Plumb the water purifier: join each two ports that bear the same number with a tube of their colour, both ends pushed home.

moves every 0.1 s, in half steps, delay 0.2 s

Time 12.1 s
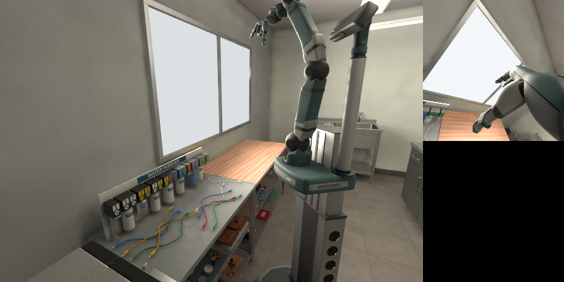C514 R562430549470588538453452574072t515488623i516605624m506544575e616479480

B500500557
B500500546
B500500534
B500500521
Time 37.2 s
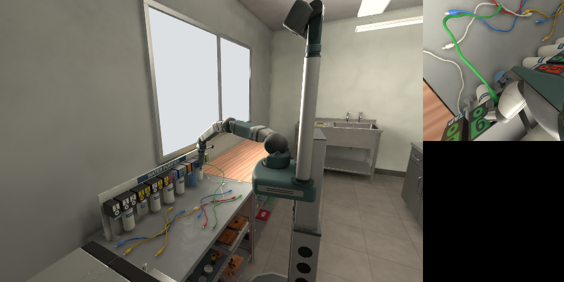C514 R475642639502568573473571435017t518525607i517569608m507544569e526546556

R507468450500506503500
R499474446499518508500
R492480433497532512500
R487484417495542516500
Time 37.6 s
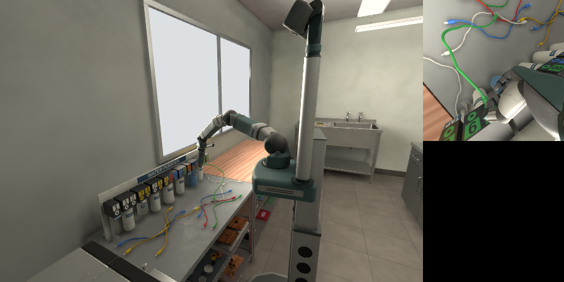C514 R476636630502568573471571436017t517524607i517569608m507544574e527532551

R482488401494550522500
R479492390494556525500
R476498387491560527500
R476502390488560530500
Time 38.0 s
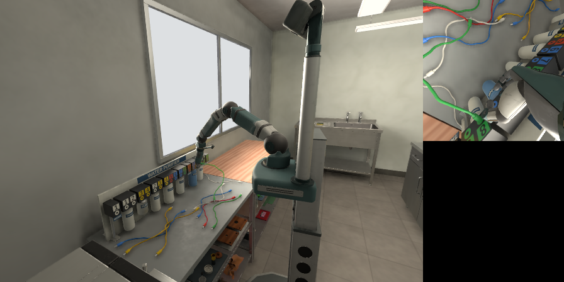C514 R474633612515571569443563447017t517524607i517569608m507544574e526519542

R476508393485558529500
R472514395485558529500
R471520396482556532500
R472524398480556530500
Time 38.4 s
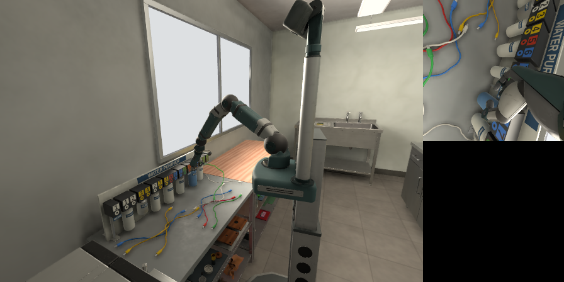C514 R470634590526580554415545473017t517525607i517569608m507544574e524512533

R472528401479554531500
R471536404476554531500
R471544404474554532500
R471550404472552532500
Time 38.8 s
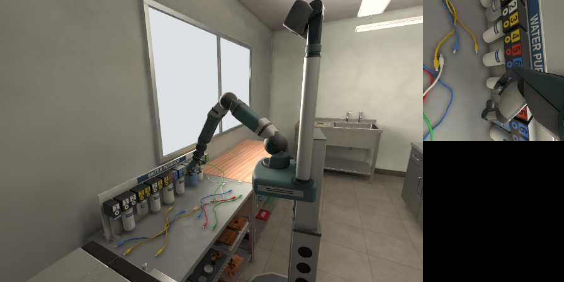C514 R465639572524591535403526500017t517525607i517569608m507544574e521511528

R470558405470550533500
R470566405467550533500
R471572406464548532500
R473576412463546531500
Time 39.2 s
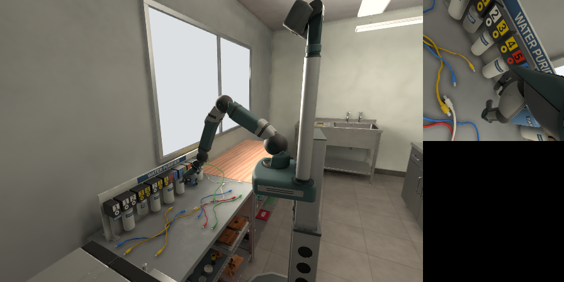C514 R459649552510599509406507532017t517525607i517569608m507544574e515515523

R480572427468540527500
R486562445471532522500
R492546466479524516500
R494532482486518511500
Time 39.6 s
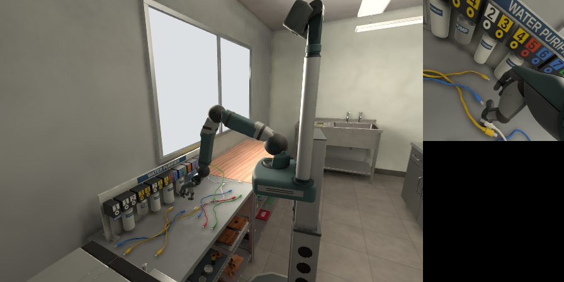C514 R452666532486598483421500562017t517525607i517569608m507544574e503531518

R497516492
hold
hold
R500500500500500500500
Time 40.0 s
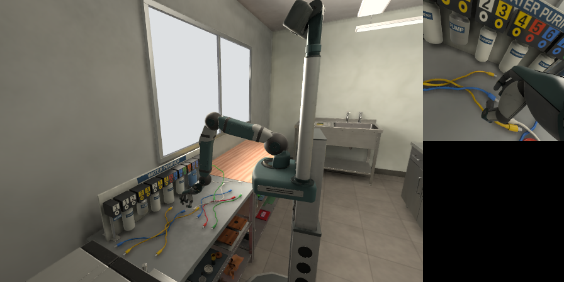C514 R451671529478595476428501570017t517525607i517569608m507544574e501536518

R497500502t500505499i500496500
R487506515498506501500t500506498i501495498
R475516529496510505500t500504500i500496500
R473540531496510505500t500506498i501494498m500500499
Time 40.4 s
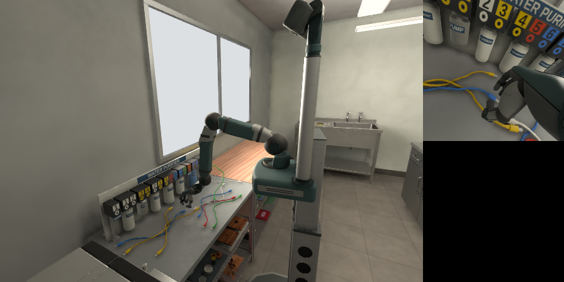C514 R450672530477594476429501570012t517528606i517566607m507544574e501536518

R477558525497506502500t500500501i500500501m500500501
R487562515498504501500t500503498i501495498m500500499
R496552508t500497501i499502501m500500501
R501538504t500498501
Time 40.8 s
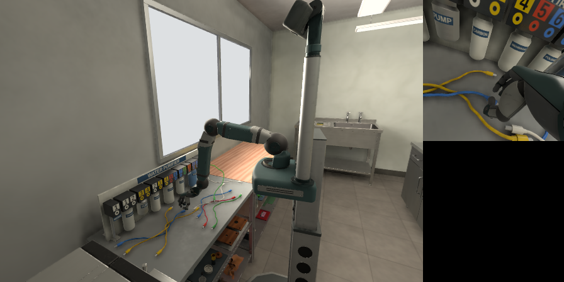C514 R445682535474593475433501574007t517531606i518563607m507544574e499548521

R501524502
R501512502
hold
Rm499500501
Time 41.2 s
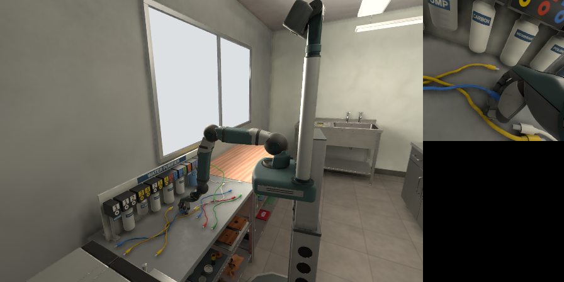C514 R445687535474593476433500574009t517530607i518564607m507544573e498553521

hold
Rm499500502
hold
Rt500503500i500499500
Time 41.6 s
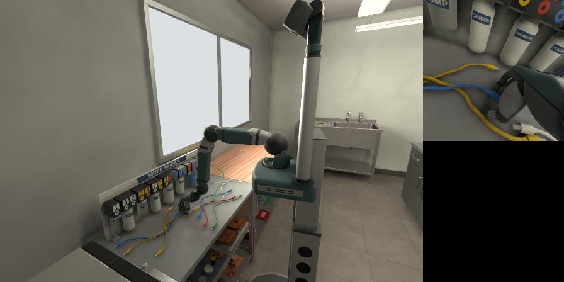C514 R445687535474593476433500574009t517529607i518564607m506543573e498553521

Rt501506498i501495498m501500500
R502500499t501513494i502488494m501500497
R502500499503496498500t502519490i503483490
R500498500505490494500t502515492i503487493m500500497
R498498501511482489500t501511495i500490496m500500497
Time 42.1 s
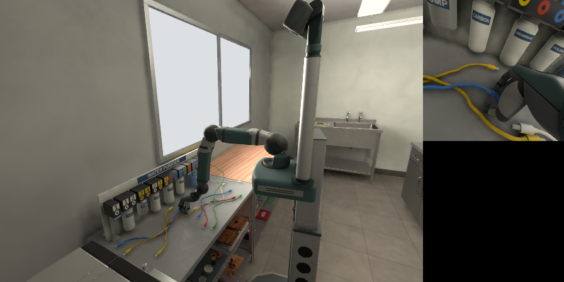C514 R445687535474593476433500574001t518535605i519559605m507543572e498553521

R497498502516474485500t502505498i495495498m500500497
R498498504518470484500t502501500i493498500m500500497
R496498505519470485500t502499500i498500500m500500497
R496498508520470487500t501499500i499501500m500500497
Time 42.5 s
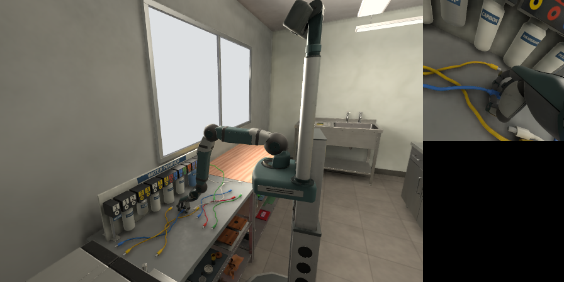C514 R445687536485597482423500564000t517536605i519559606m507543568e498551521

R496498508520470487500t501499500i500501500m500501498
R496500508521470489500t500501500i500498500m500501500
R494500509521468491500m500500502
R496500511521468491500
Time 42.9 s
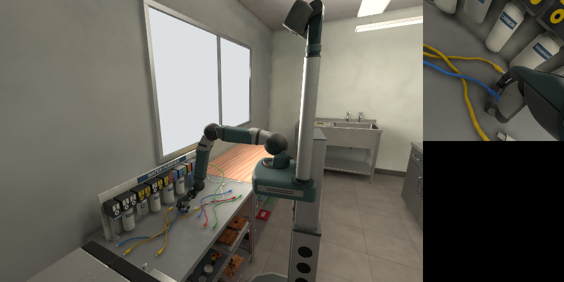C514 R445687538496600492413500549003t519534605i518561607m507544565e499551521

R496498511521470491500m500500502
R496498511522470493500m500500502
R494500509524470495500t499500500m500500502
R496500508523470497500i500499499m500500502
